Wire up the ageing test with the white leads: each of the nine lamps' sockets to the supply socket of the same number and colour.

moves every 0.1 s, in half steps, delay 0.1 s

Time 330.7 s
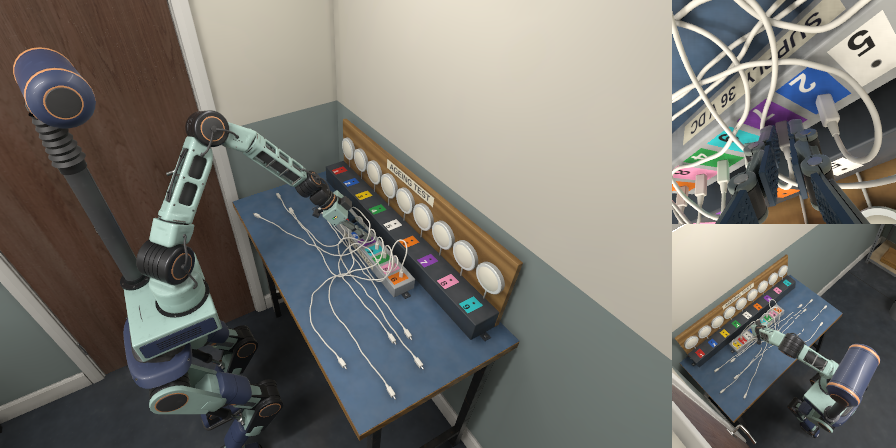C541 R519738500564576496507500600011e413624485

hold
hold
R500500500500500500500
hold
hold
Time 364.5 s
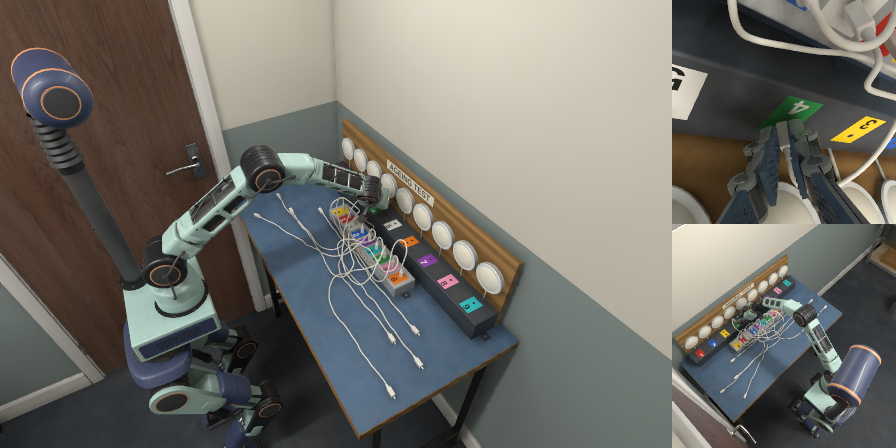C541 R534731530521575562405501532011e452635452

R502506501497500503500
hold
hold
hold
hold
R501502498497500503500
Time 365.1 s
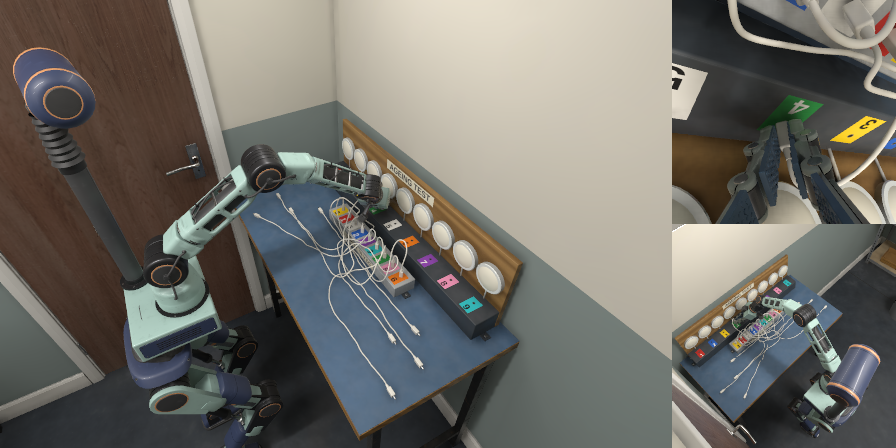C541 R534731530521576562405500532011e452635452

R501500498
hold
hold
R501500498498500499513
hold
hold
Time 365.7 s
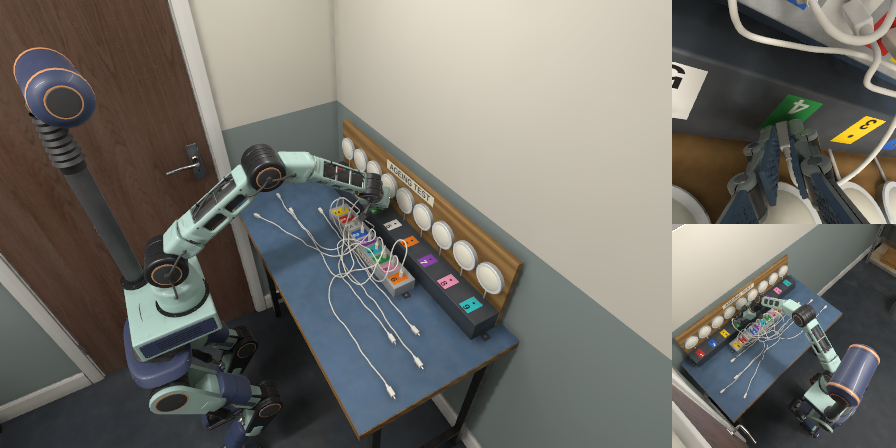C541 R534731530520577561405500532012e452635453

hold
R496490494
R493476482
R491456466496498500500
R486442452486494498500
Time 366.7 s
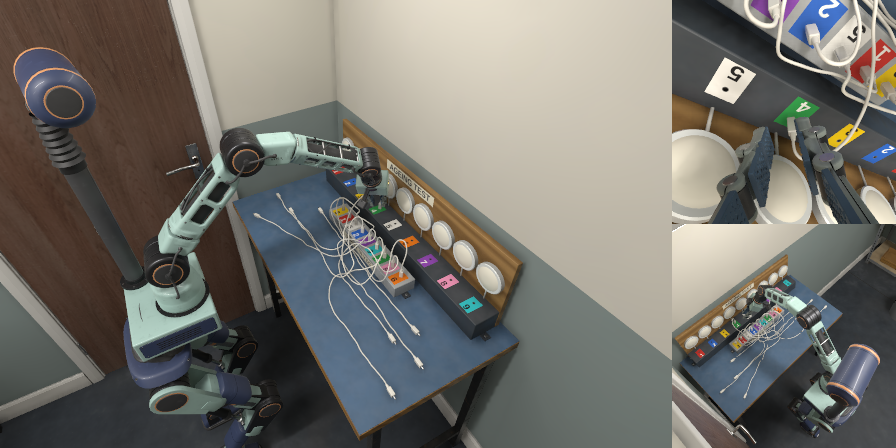C541 R530712512518588544403509522024e440622453

R501470418462486497500
R502480414462484497500
R507488414463484495500
R509498413463484495500
R509504413463484495500
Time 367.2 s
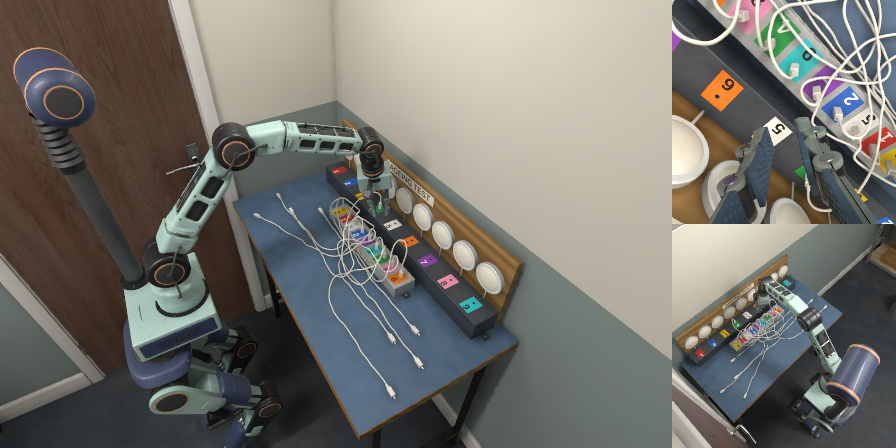C541 R530705492516597517401516506024e436620454

R509512414465486496500
R508520416465486496500
R508528416462486497500e498506521
R509534419462486497500e498508525
R510540421463484495500e499510523
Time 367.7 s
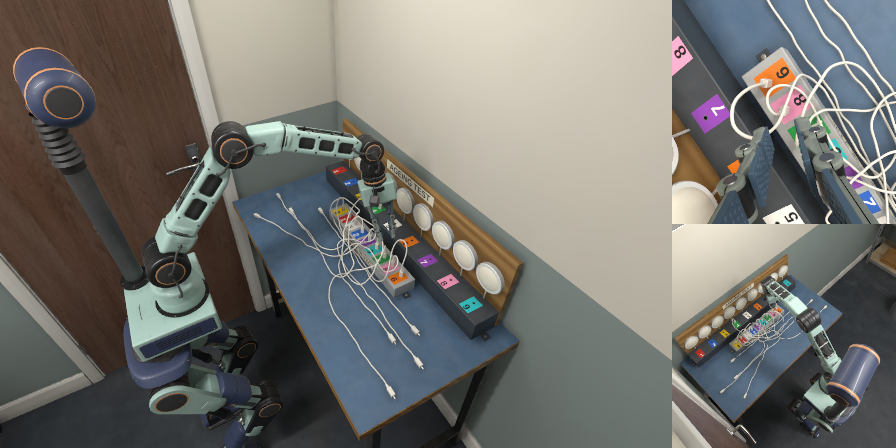C541 R532708466520597484403518484024e435620456

R509548423463484495500
R510552426465486496500
R511556429465486496500
R512560431463484495500
R513562434463484495500
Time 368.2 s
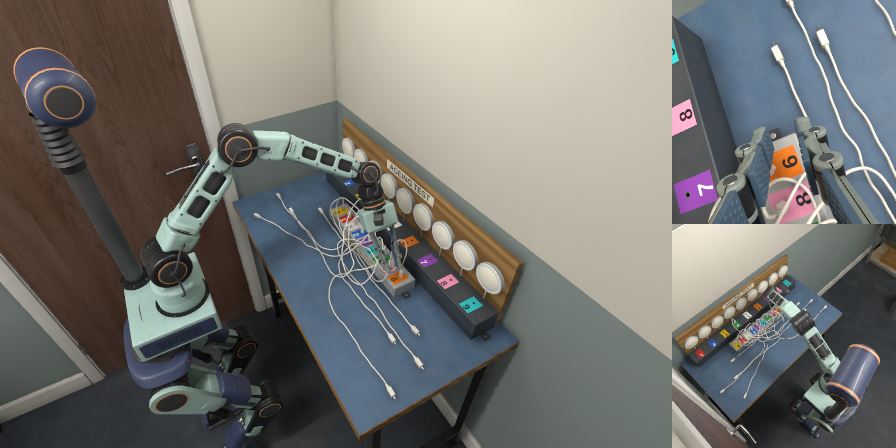C541 R534721446527586457407512466024e437624463

R517562440465486496500
R518556447466486494500
R517546460470488494500
R511530474480492496500
R506518485490496498500
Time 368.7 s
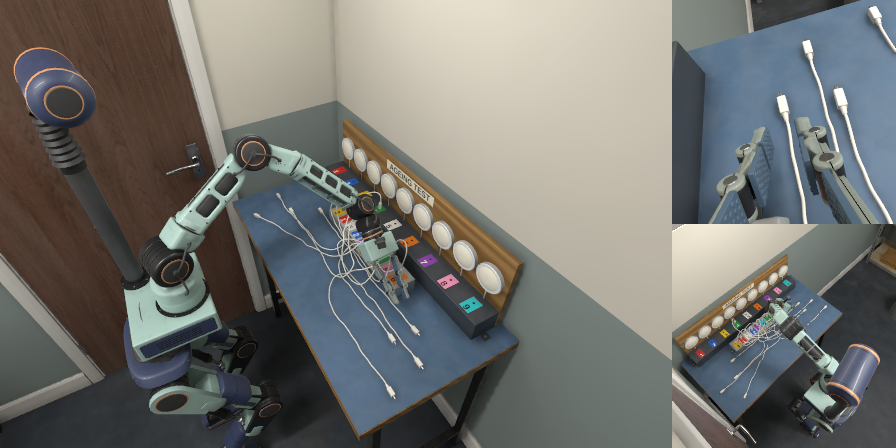C541 R539736430538567436413502451024e441638476

hold
R502502501
R500500500500500500500
hold
R500500500
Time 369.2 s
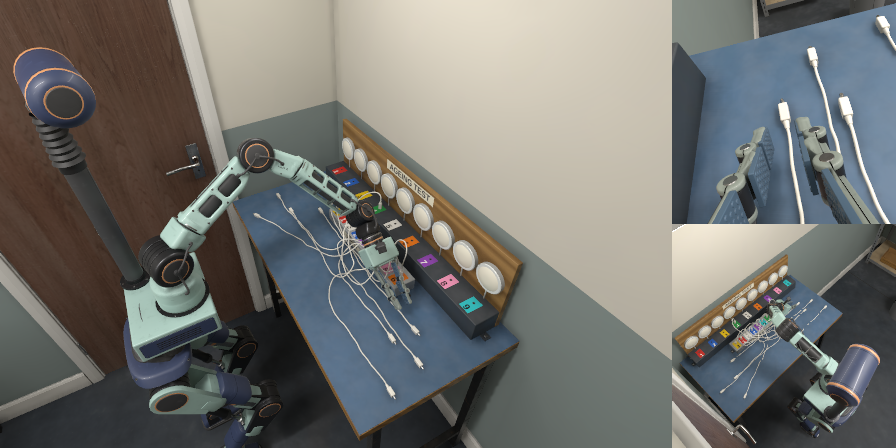C541 R540738428539564434414500449024e442641478

R503502497500500500494
R513516480500502500500
R526532461500504500500
R532542451
R531540454500502500500
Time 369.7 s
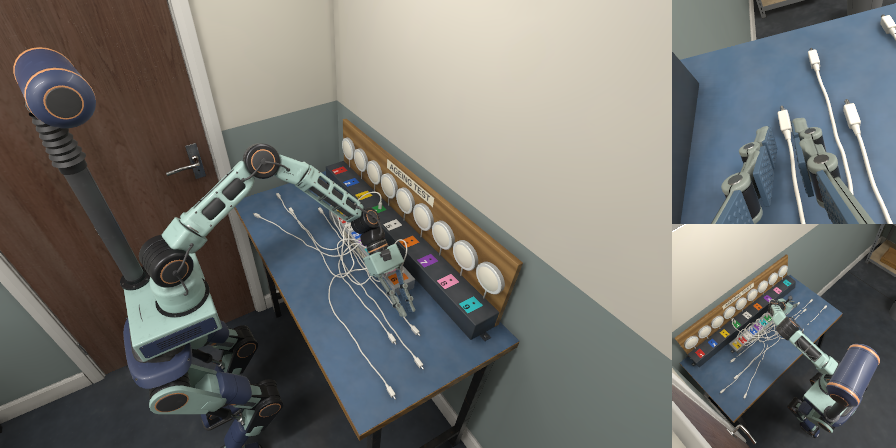C541 R544743423538564433413500451018e446644476

R521534467
R511530479
R505522489
R502514494
R502508496
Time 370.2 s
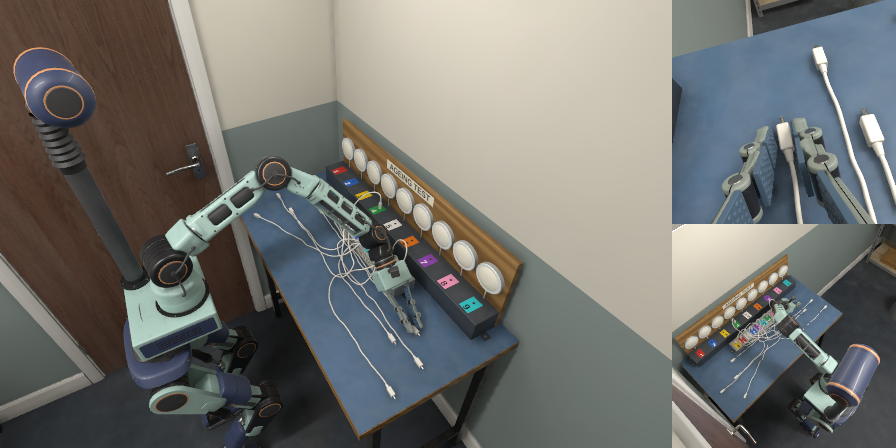C541 R548750416537564433412500452018e453652473

hold
R501508498502500501491
R501508498502500501491
R501508498500500500491
hold
hold
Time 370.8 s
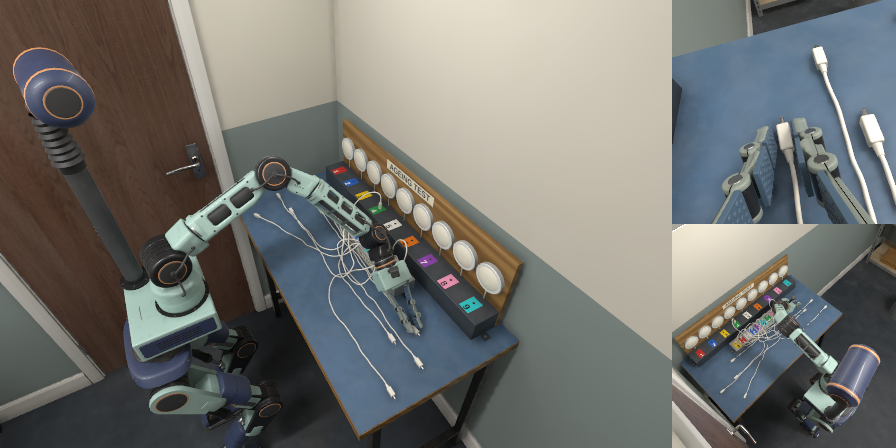C541 R548750416537564433412500452018e453652473

hold
R503508499502498501484
hold
hold
hold
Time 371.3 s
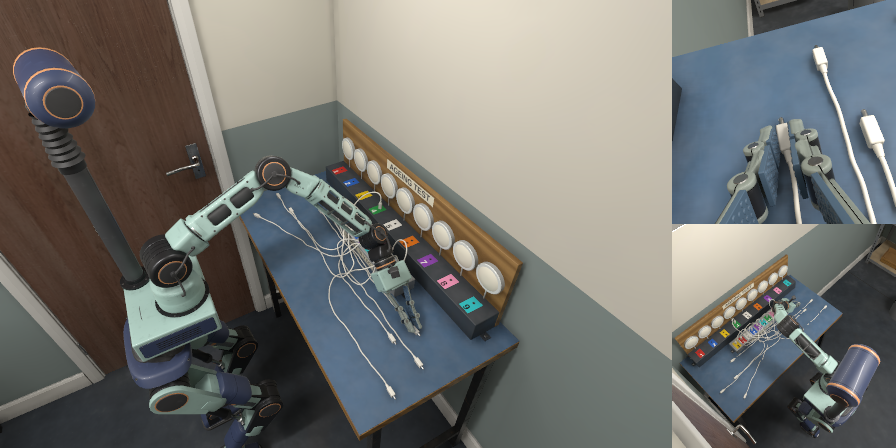C541 R548750416538564433413500451011e453652473

R501508498
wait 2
R501482503511504496500
R501452509521508492500
R498416521530510491500e472416458
R497400533534510493500
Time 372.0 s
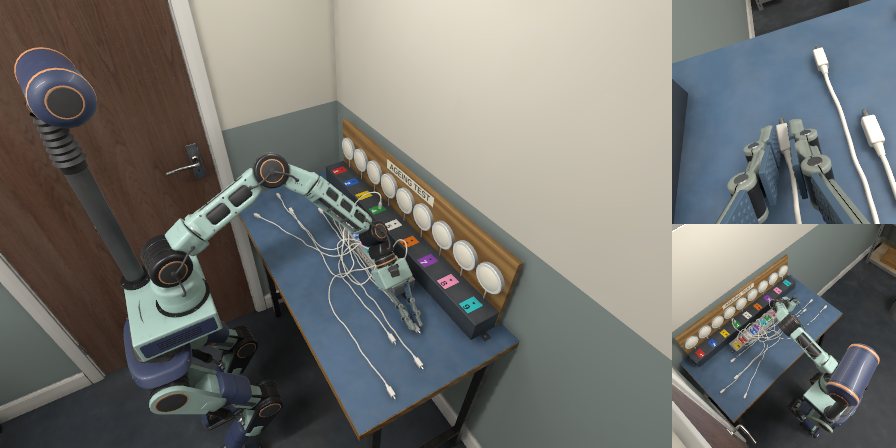C541 R548748416538566435412504453011e451646470

R495398546535510493500
R493402551537512494500
R491404561537510494500
R491412566537508496500
R492420570536508498500
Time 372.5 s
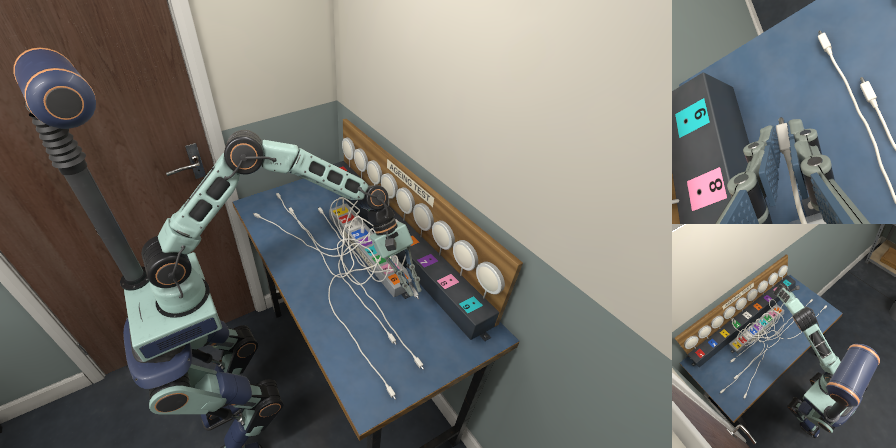C541 R546720429539582458409526468011e440624456

R490428574536508498500
R487434581535508500500
R487444586536506502500
R489456587536506502500
R487464590536506502500
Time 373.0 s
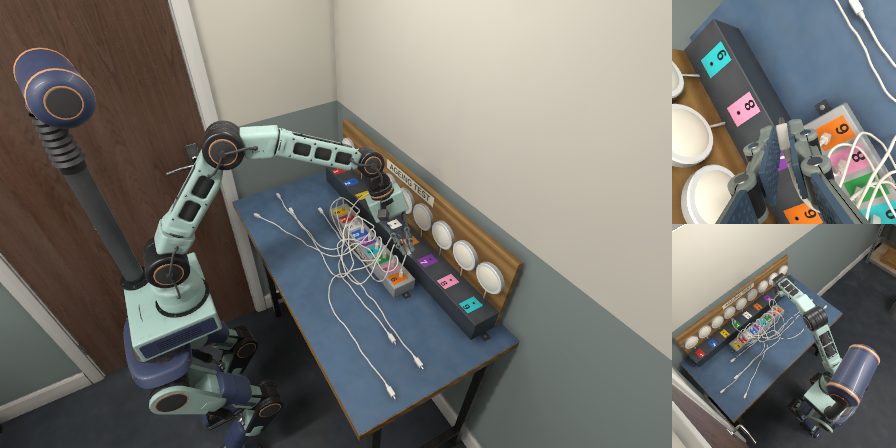C541 R543701450538591484408536485011e433615448

R488474593535506504500
R489482596534508506500
R491496596534508506500
R494502595534506508500
R496512594535506509500
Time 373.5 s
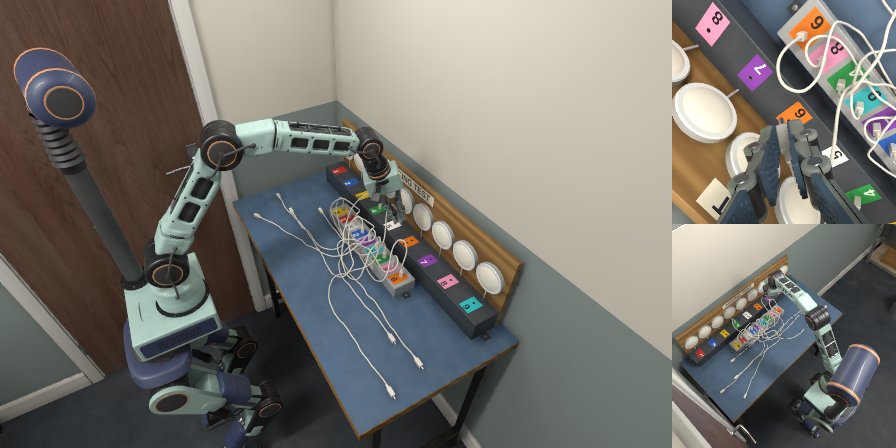C541 R540695475535593512406534503011e432615447

R502522592535508511500
R506538587535508511500
R513550582534508512500
R515568565533510514500e548542501
R517582551533510514500
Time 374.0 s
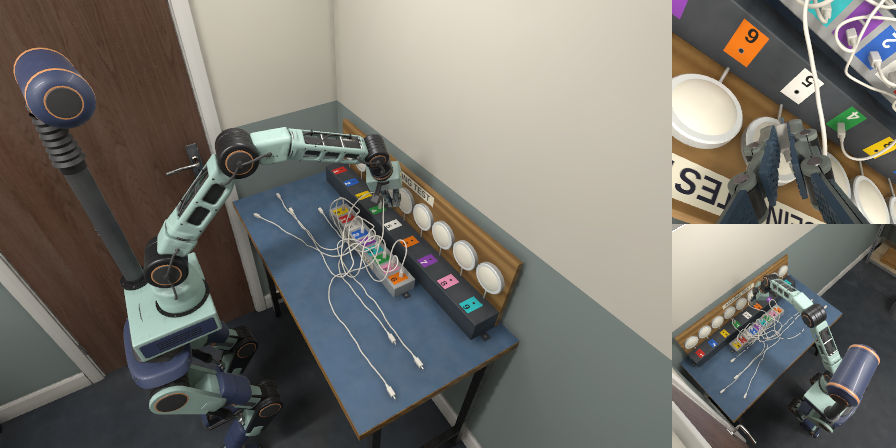C541 R541703500527588538404521519011e441622447

R515586530531512513500
R512580512530512515500
R506560501523508512500
R503540497512504507500
R501520498506502502500
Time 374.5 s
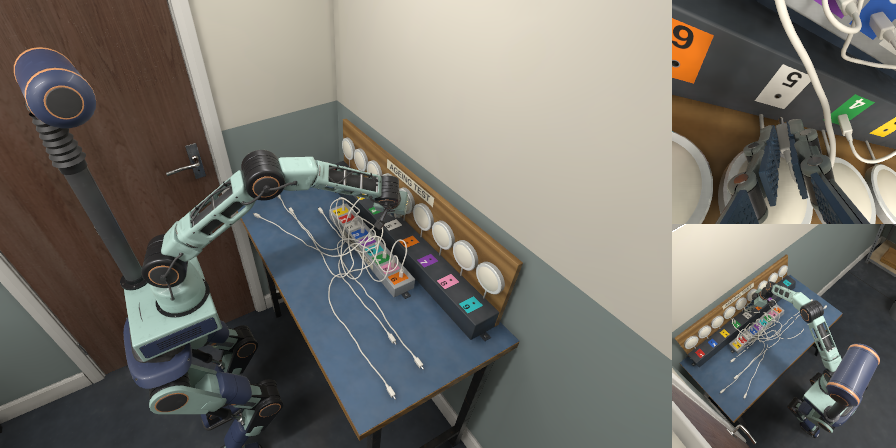C541 R545723507521578559405502531011e454634442

R500508500
hold
hold
hold
hold
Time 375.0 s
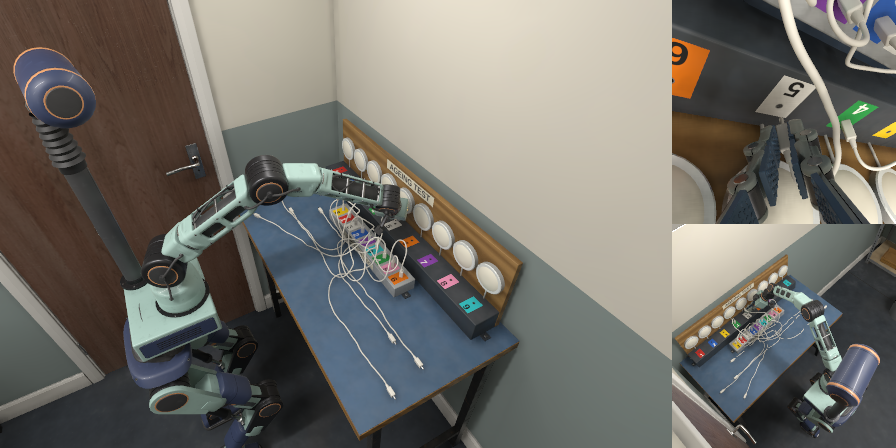C541 R545726507521577561405500532011e455635440

hold
hold
hold
hold
hold
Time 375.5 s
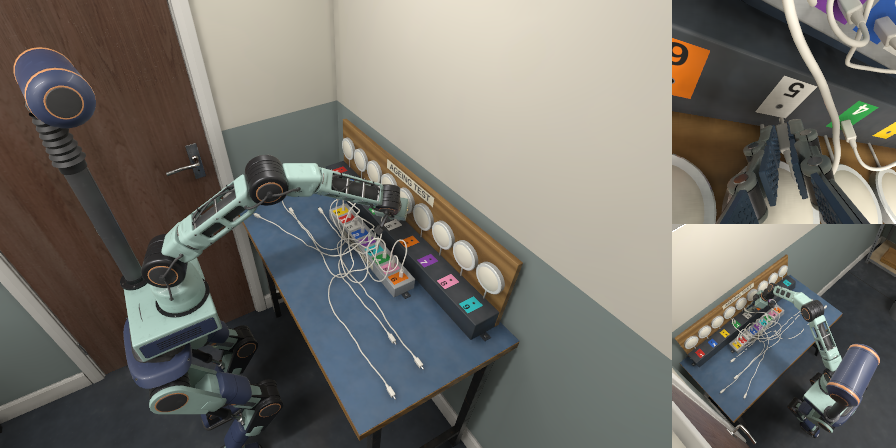C541 R545726507521577560405500532011e455635440

hold
hold
R500506500
R500510500
R500512500
R498512499
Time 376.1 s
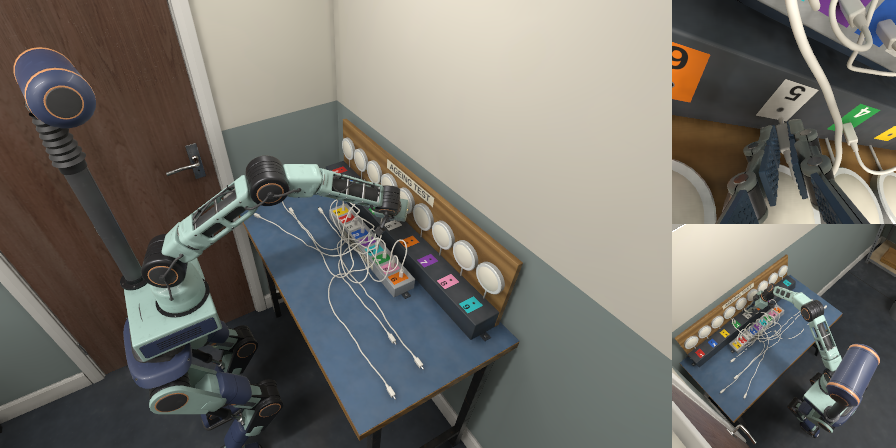C541 R545727507521577560405500532011e455636440

R498512499
R500512500
R502510501
R500510500
R501512498
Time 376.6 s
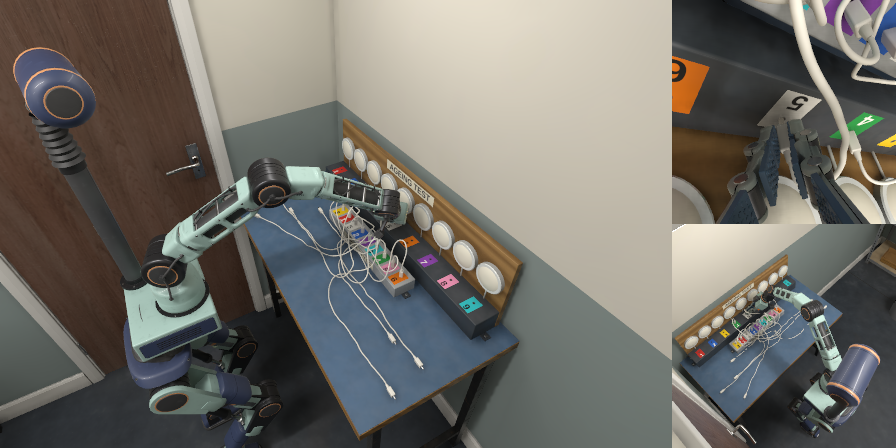C541 R545730507521577561405500532011e456637440

R499516497
R499520497
R499526497
R500528496
R499526493
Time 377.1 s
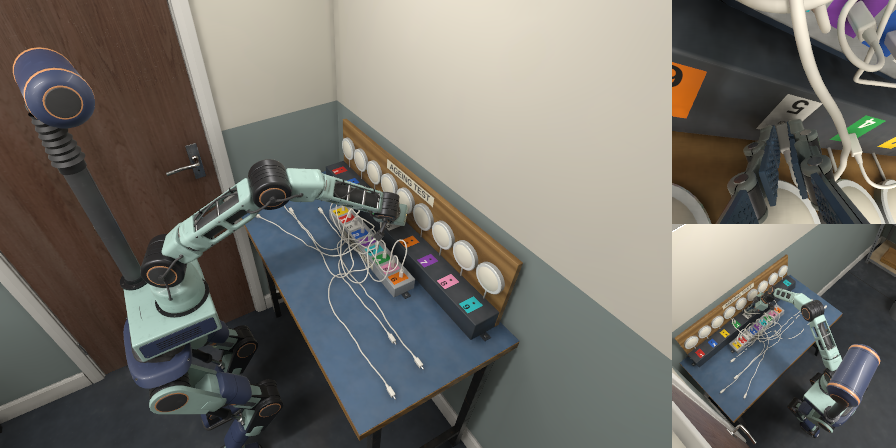C541 R545731507521576562405501532011e457638439

R499526493
R499528493
R499532493
R499538493
R499542491
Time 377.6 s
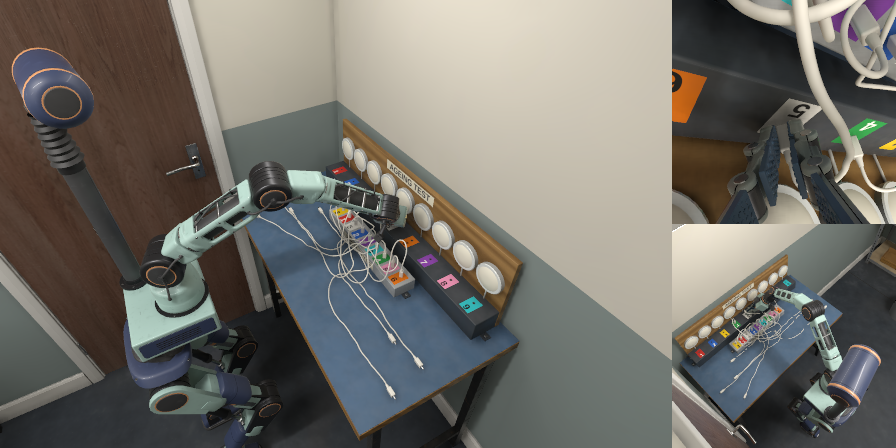C541 R545732507522575562405501532011e458639438

R498546490
R504506502499500502500
hold
hold
hold
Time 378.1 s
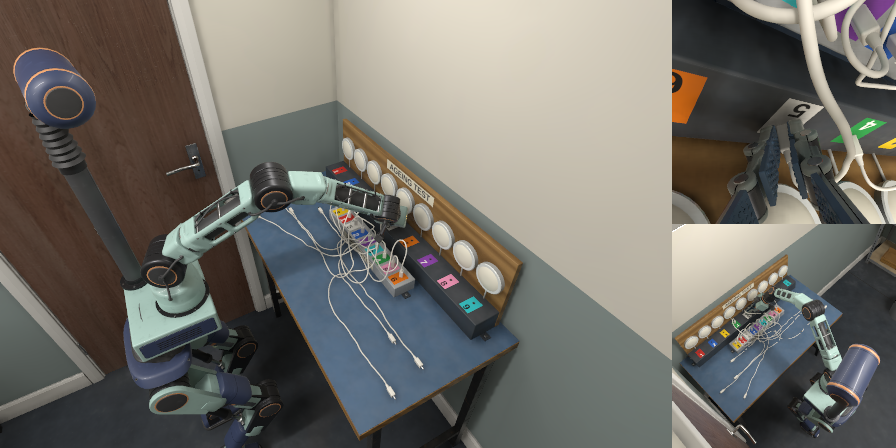C541 R545732507521575563405500532011e458639438

hold
hold
R504502502
R504498502
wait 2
R504498502501500498513
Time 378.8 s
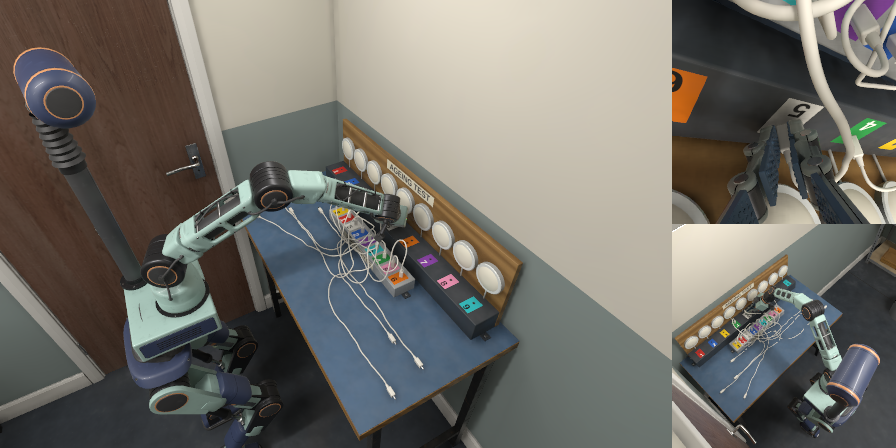C541 R545732507521575562405500531011e458639438

hold
hold
R500500500
hold
hold
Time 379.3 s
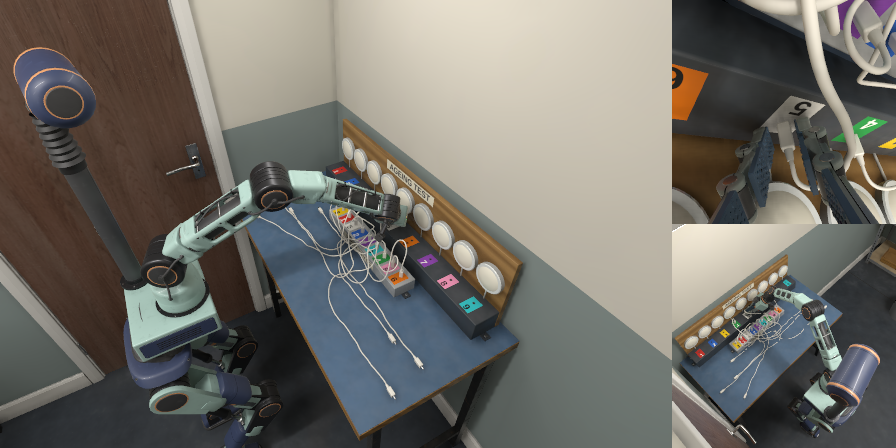C541 R546732508521575563405501531024e458639438

R500496496
R497486488
R493474480498504504500
R490466474500512511500
R486460472499520517500
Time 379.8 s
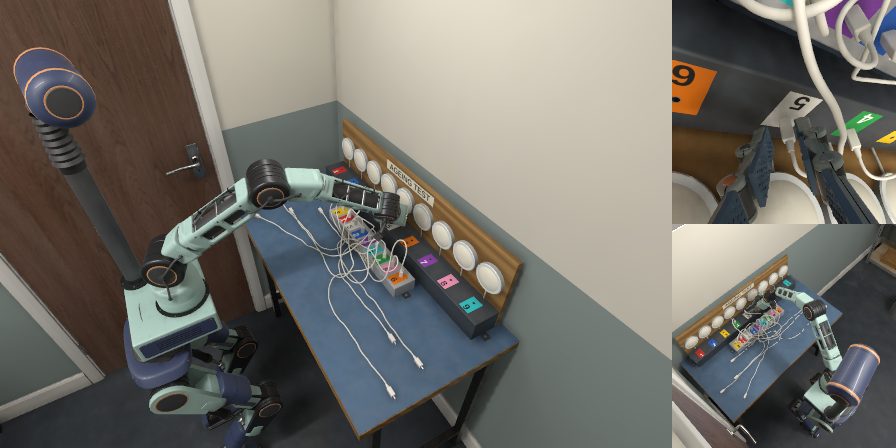C541 R545728504522576562406499534024e456636437

R485458470497524523500
R483458473498526525500
R482460475498528525500
R477460477497528527500
R472460484497526527500
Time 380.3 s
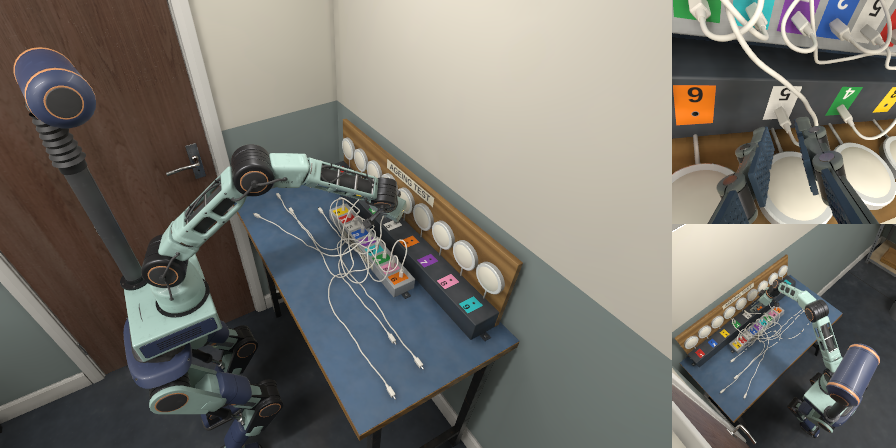C541 R540716497519580556419481556024e449627439

R466462492498526525500
R460468502498528525500
R457474514498528525500
R458482521496526524500
R456488527497526527500
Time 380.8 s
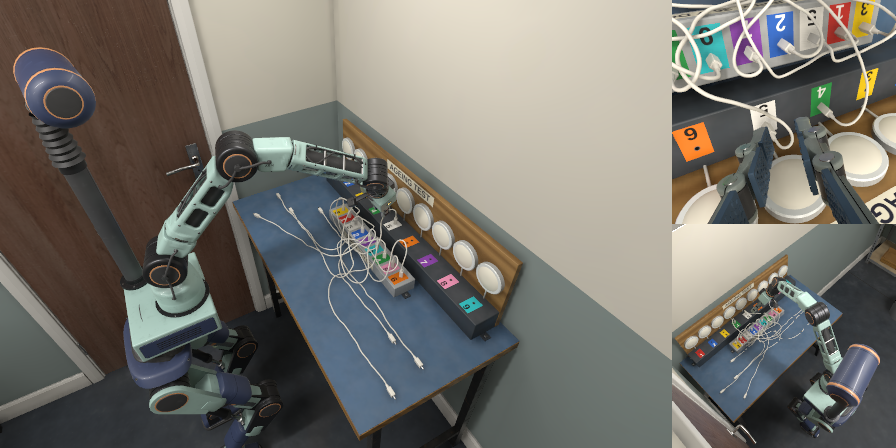C541 R530707497514585551443465574024e440620443

R456494531497528527500
R458498532498528525500
R459500535498528525500
R460504533498528525500
R461506535498528525500
